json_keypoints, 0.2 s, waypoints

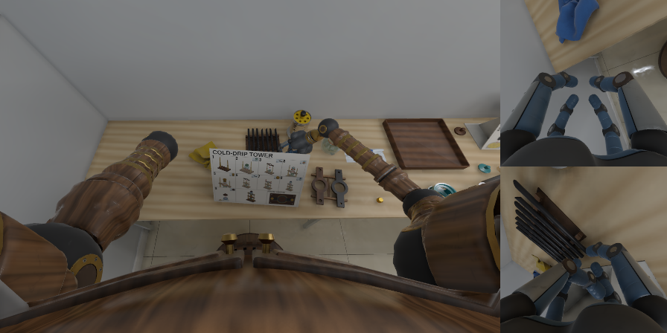R 629 -199 62, 12 50 -86, -99 5 -11, 0, tips 0 33 120, 20 0 179, 0 34 179, -20 0 179. L 205 611 213, 37 31 -87, 33 -93 -19, 38, tips 0 29 179, 29 0 179, 0 -29 179, -29 0 179. Base. Camera 98 -2 952, 45 -1 -89, -2 -100 0
{"right": {"points": [615.6, -258.2, 164.8, 639.4, -199.0, 62.6, 619.6, -198.1, 60.4], "thumb": [0.0, 33.4, 119.7], "index": [19.9, 0.2, 178.8], "middle": [0.3, 34.4, 179.1], "ring": [-19.9, 0.3, 178.9]}, "left": {"points": [160.5, 573.8, 317.4, 214.4, 584.6, 207.0, 195.5, 638.2, 218.1], "thumb": [0.0, 28.9, 179.0], "index": [28.9, 0.0, 178.8], "middle": [-0.1, -28.6, 178.8], "ring": [-28.8, 0.0, 178.8]}, "base": [0.0, 0.0, 0.000]}

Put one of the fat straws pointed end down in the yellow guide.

{"right": {"points": [618.2, -243.1, 141.8, 642.5, -184.2, 39.6, 622.6, -183.3, 37.4], "thumb": [0.0, 34.4, 120.1], "index": [19.8, 0.2, 178.8], "middle": [0.3, 34.5, 179.0], "ring": [-19.8, 0.3, 178.9]}, "left": {"points": [160.6, 573.9, 317.3, 214.6, 584.8, 206.8, 195.7, 638.4, 218.0], "thumb": [0.0, 28.6, 179.3], "index": [28.8, 0.0, 179.2], "middle": [-0.1, -28.6, 179.2], "ring": [-28.7, 0.0, 179.3]}, "base": [0.0, -0.1, 0.000]}
